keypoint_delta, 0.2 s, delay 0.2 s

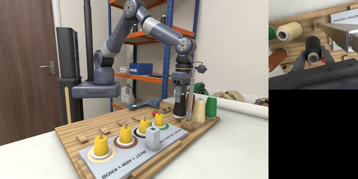R 211 157 561, -1 100 0, -69 0 -72, 45. Base. Camera 284, 0 21 98, 100 -2 0

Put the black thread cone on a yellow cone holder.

R431426478499501494502501504
